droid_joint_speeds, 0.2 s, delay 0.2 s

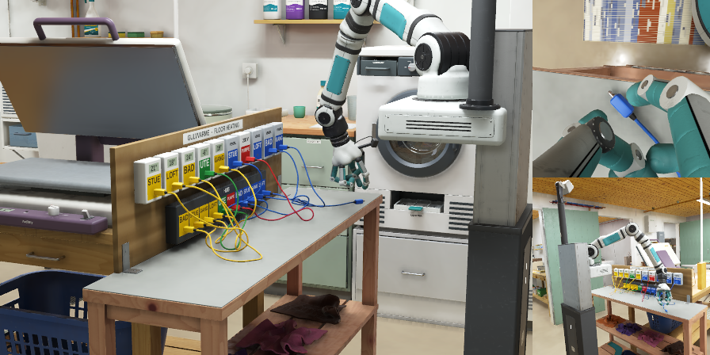R joints 41 59 94 -40 40 -45, 389 -423 64, -33 -26 -91, 71 57 -42, 39, tips 0 28 100, 20 -6 147, 16 22 108, -16 22 108, -20 -6 146. Torso joints 831. Base. Camera -346 2102 562, 38 -91 -18, -92 -38 0

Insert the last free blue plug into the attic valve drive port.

[-0.03, 0.04, -0.03, 0.01, 0.00, 0.02, 0.76, 0.000, 0.000, 0.000, 0.000, 0.000, 0.000, 0.000, 0.000, 0.000, 0.000, 0.000, 0.000, 0.000, 0.000, 0.000, 0.000, 0.000, 0.000, 0.00]
